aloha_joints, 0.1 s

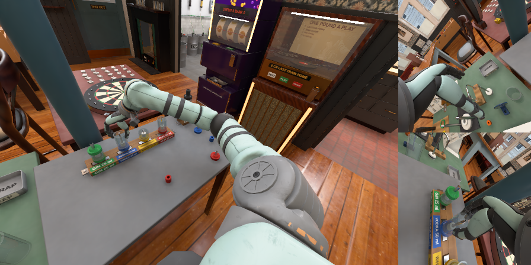R joints 52 56 -28 97 95 -84 25, 566 -229 105, 0 1 -100, 79 61 0, 34, tips 12 16 104, 17 63 105, 3 63 105. L joints 97 75 -61 113 109 -101 93, 516 205 284, 0 0 -100, -100 0 0, 81, tips 13 10 103, 18 -89 104, 3 -90 105. Torso joints 232. Base. Head -52 37. Camera 119 -69 514, 40 -63 -67, -78 -61 11
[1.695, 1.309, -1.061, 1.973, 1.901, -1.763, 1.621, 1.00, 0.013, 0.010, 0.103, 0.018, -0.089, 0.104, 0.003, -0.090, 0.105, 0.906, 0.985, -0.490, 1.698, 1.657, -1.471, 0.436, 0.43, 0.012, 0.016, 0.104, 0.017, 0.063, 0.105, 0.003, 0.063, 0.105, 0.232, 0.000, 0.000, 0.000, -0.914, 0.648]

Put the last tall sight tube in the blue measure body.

[1.695, 1.309, -1.061, 1.973, 1.901, -1.763, 1.621, 1.00, 0.013, 0.010, 0.103, 0.018, -0.089, 0.104, 0.003, -0.090, 0.105, 0.898, 0.982, -0.490, 1.698, 1.649, -1.464, 0.432, 0.24, 0.013, 0.030, 0.101, 0.017, 0.054, 0.104, 0.003, 0.057, 0.104, 0.232, 0.000, 0.000, 0.000, -0.914, 0.648]
